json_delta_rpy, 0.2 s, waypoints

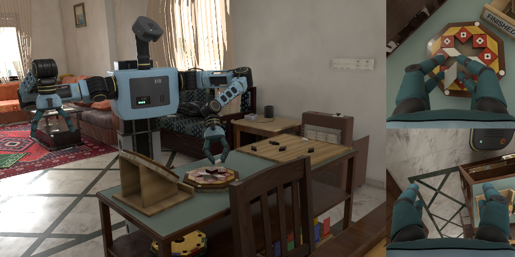R 338 -464 1061, 0 0 -100, 0 100 0, 112, tips 19 -66 131, 19 66 131, -19 66 131, -19 -66 131. L 544 102 903, 57 -22 -79, -51 -85 -13, 20, tips 19 18 131, 19 -18 131, -19 -19 131, -19 19 131. Base. Camera 1638 -564 1342, -86 44 -24, 46 88 -4

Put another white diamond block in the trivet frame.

{"right": {"position": {"x": -0.1, "y": -0.4, "z": -0.3}, "thumb": {"thumb_x": 0.0, "thumb_y": 0.1, "thumb_z": 0.0}, "index": {"index_x": 0.0, "index_y": -0.1, "index_z": 0.1}, "middle": {"middle_x": 0.0, "middle_y": -0.1, "middle_z": 0.0}, "ring": {"ring_x": 0.0, "ring_y": 0.1, "ring_z": 0.0}}, "left": {"position": {"x": 6.7, "y": -23.5, "z": -16.6}, "rotation": {"roll": 0.4, "pitch": -0.3, "yaw": -1.5}, "thumb": {"thumb_x": 0.0, "thumb_y": 0.0, "thumb_z": 0.4}, "index": {"index_x": 0.0, "index_y": -0.3, "index_z": 0.1}, "middle": {"middle_x": 0.0, "middle_y": 4.7, "middle_z": -1.7}, "ring": {"ring_x": 0.0, "ring_y": -4.9, "ring_z": -1.2}}, "base": {"forward": 0.1, "left": 0.3, "turn_left": 0.0}}
